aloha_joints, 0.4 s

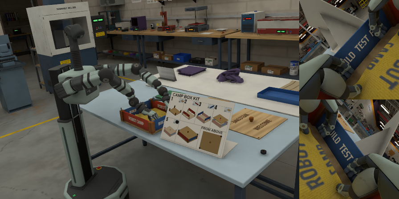R joints 109 -12 38 85 47 27 21, 592 -1 840, 25 4 -97, 96 -16 24, 27, tips 13 20 104, 18 59 105, 4 59 105, -10 59 102. L joints 91 29 57 64 7 -18 -74, 658 117 837, 7 -27 -96, -75 62 -23, 27, tips 13 -19 104, 17 -59 105, 3 -59 105, -10 -59 102. Torso joints 706. Base. Camera 1225 -1534 1613, -37 86 -34, 93 36 -10
[1.585, 0.507, 0.987, 1.109, 0.119, -0.308, -1.286, 0.34, 0.013, -0.019, 0.104, 0.017, -0.059, 0.105, 0.003, -0.059, 0.105, -0.010, -0.059, 0.102, 1.906, -0.208, 0.658, 1.489, 0.827, 0.472, 0.362, 0.33, 0.013, 0.020, 0.104, 0.018, 0.059, 0.105, 0.004, 0.059, 0.105, -0.010, 0.059, 0.102, 0.706, 0.000, 0.000, 0.000]

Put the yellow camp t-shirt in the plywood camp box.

[1.588, 0.511, 0.989, 1.115, 0.117, -0.308, -1.284, 0.32, 0.012, -0.021, 0.105, 0.018, -0.059, 0.105, 0.003, -0.059, 0.105, -0.010, -0.060, 0.102, 1.913, -0.206, 0.661, 1.494, 0.828, 0.468, 0.361, 0.33, 0.013, 0.019, 0.104, 0.017, 0.059, 0.105, 0.004, 0.059, 0.105, -0.010, 0.059, 0.102, 0.706, 0.000, 0.000, 0.000]
